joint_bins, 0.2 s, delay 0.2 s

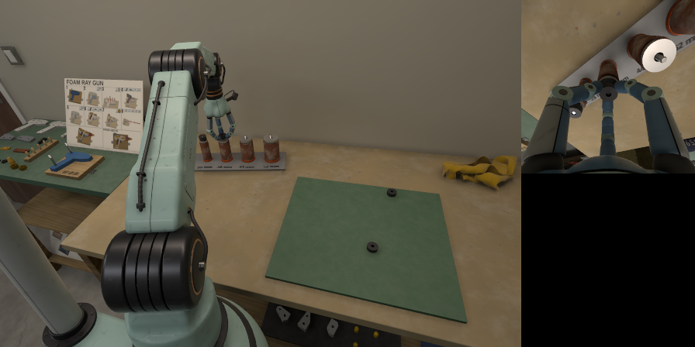R joints -18 52 53 -2 69 163, 625 208 122, 1 0 -100, -81 -59 0, 21, tips 0 -18 146, 16 10 146, -17 9 146. Torso joints 300. Base. Camera -204 -253 664, 73 29 -62, 30 -95 -9

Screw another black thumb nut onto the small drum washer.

128 128 128 128 128 128 11 128 125 130 132 129 130 125 131 131 128 128 128 128
